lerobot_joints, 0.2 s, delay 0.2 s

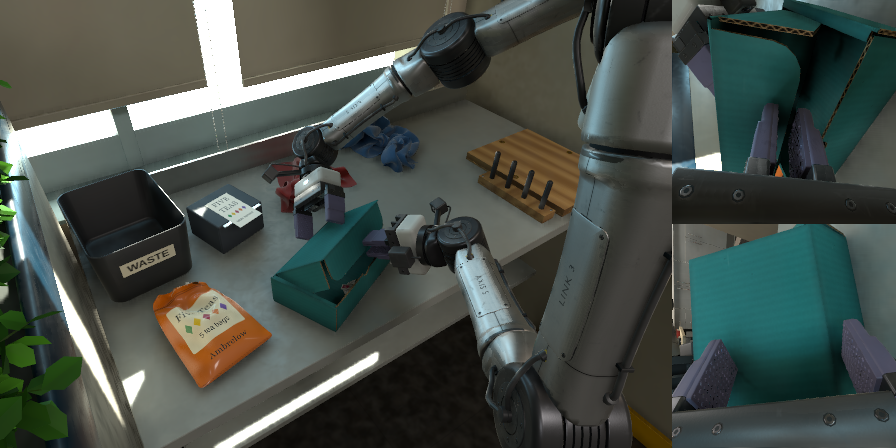R joints 58 -7 -121 26 -15 71 110, 465 99 102, -54 69 -49, 69 3 -72, 94. L joints -10 20 -52 106 -61 -57 -9, 345 88 108, 91 4 -40, -40 -2 -92, 14. Torso joints 541. Camera 46 661 683, 43 -64 -64, -83 -56 1
{"right_j1.pos": 57.9, "right_j2.pos": -7.5, "right_j3.pos": -120.6, "right_j4.pos": 26.2, "right_j5.pos": -14.9, "right_j6.pos": 70.8, "right_j7.pos": 110.5, "right_grip.pos": 100, "left_j1.pos": -10.0, "left_j2.pos": 19.8, "left_j3.pos": -51.8, "left_j4.pos": 106.0, "left_j5.pos": -61.4, "left_j6.pos": -57.2, "left_j7.pos": -8.7, "left_grip.pos": 15, "t1.pos": 541.2}

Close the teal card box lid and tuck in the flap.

{"right_j1.pos": 57.8, "right_j2.pos": -7.5, "right_j3.pos": -120.6, "right_j4.pos": 26.4, "right_j5.pos": -14.8, "right_j6.pos": 71.0, "right_j7.pos": 110.8, "right_grip.pos": 100, "left_j1.pos": -9.3, "left_j2.pos": 19.7, "left_j3.pos": -51.0, "left_j4.pos": 107.5, "left_j5.pos": -54.2, "left_j6.pos": -58.5, "left_j7.pos": -13.9, "left_grip.pos": 14, "t1.pos": 541.2}
